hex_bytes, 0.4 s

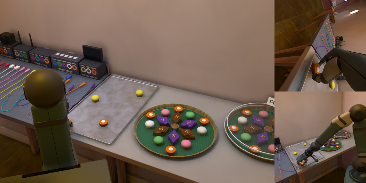R -325 822 1057, 33 87 36, -73 0 69, 20, tips 16 23 125, 16 71 126, 7 43 70. Base. Camera 849, -2 54 84, 100 3 0

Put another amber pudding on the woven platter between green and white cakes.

6C671C6CE83C80386CF567FB80C7F67FA7F17F78008027F4800800800
